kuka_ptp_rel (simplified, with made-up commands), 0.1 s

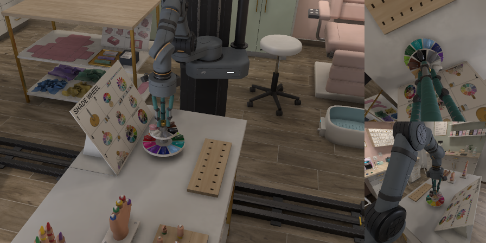R joints 49 -38 30 92 -19 68 -124, 543 -196 139, 0 0 -100, 100 7 0, 25. Torso joints 702. Base. Camera 1769 -139 985, -82 1 -57, 1 100 1

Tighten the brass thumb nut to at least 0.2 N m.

PTP_REL {A1 -0.75, A2 1.02, A3 -0.25, A4 0.44, A5 0.13, A6 -0.24, A7 8.76}
GRIP(0.0)
